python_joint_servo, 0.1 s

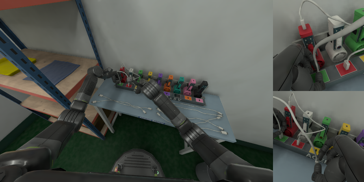R joints 38 9 -45 110 5 -88 70, 501 24 116, 17 39 -90, 97 -22 9, 1, tips 17 35 106, 20 57 108, 6 45 62, -10 43 56, -22 42 51. L joints 46 19 -17 67 54 -67 2, 631 167 61, -7 -46 -88, -97 22 -4, 0, tips 17 -35 106, 18 -58 108, 6 -43 74, -10 -40 66, -21 -39 60. Torso joints 293. Base. Camera 92 5 580, 65 4 -76, 5 -100 0
right.servo_j([0.662, 0.153, -0.778, 1.912, 0.095, -1.531, 1.224])
right.gripper.move(0.001)
right.move_thumb(0.017, 0.035, 0.106)
right.move_index(0.020, 0.057, 0.108)
right.move_middle(0.006, 0.045, 0.062)
right.move_ring(-0.010, 0.043, 0.056)
right.move_little(-0.022, 0.042, 0.051)
left.servo_j([0.797, 0.332, -0.303, 1.172, 0.941, -1.170, 0.039])
left.gripper.move(0.000)
left.move_thumb(0.017, -0.035, 0.106)
left.move_index(0.018, -0.058, 0.108)
left.move_middle(0.006, -0.043, 0.074)
left.move_ring(-0.010, -0.040, 0.066)
left.move_little(-0.021, -0.039, 0.060)
torso.move(0.293)
base.move(0.000, 0.000, 0.000)

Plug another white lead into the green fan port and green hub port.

right.gripper.move(0.000)
right.move_thumb(0.018, 0.042, 0.103)
right.move_index(0.020, 0.049, 0.103)
right.move_middle(0.006, 0.045, 0.063)
right.move_little(-0.021, 0.042, 0.051)
left.servo_j([0.796, 0.332, -0.303, 1.171, 0.941, -1.170, 0.040])
left.move_thumb(0.018, -0.038, 0.104)
left.move_index(0.020, -0.051, 0.105)
left.move_middle(0.006, -0.043, 0.072)
left.move_ring(-0.010, -0.040, 0.064)
left.move_little(-0.021, -0.039, 0.058)
